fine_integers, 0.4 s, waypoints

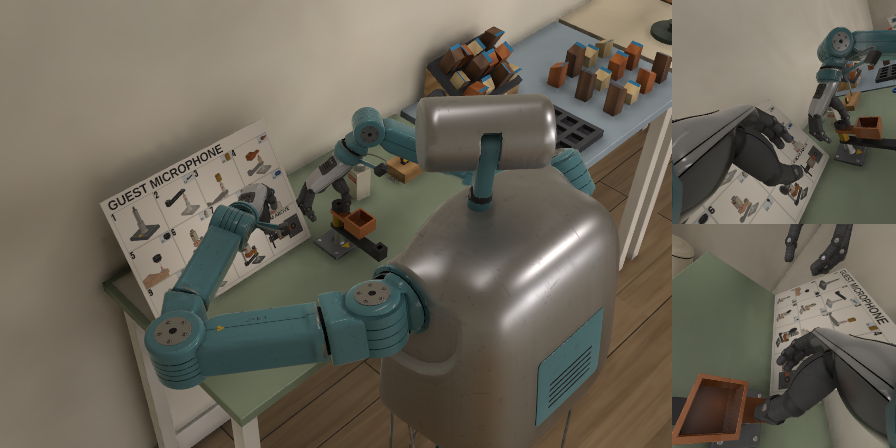R 529 -72 121, -1 -1 -100, 45 89 -1, 62, tips 18 -2 124, 24 75 125, 6 75 125. L 506 98 223, 10 -44 -89, -75 56 -36, 37, tips 15 -20 125, 24 -73 125, 6 -73 125. Base. Camera -507 873 1379, 53 -50 -68, -69 -73 0
52938,-7180,12086,-7209,-30540,207,6183,1772,-174,12409,2389,7495,12511,613,7524,12523,50581,9780,22327,12537,-26772,6931,3730,1458,-2039,12471,2356,-7277,12539,613,-7262,12483,0,0,0

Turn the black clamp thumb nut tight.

55086,-8905,12081,-5328,-31008,85,3604,1838,2533,12369,2386,7501,12508,610,7457,12524,50683,9845,22251,12530,-26753,6934,3671,1467,-2040,12475,2335,-7211,12535,609,-7299,12480,-6,22,7
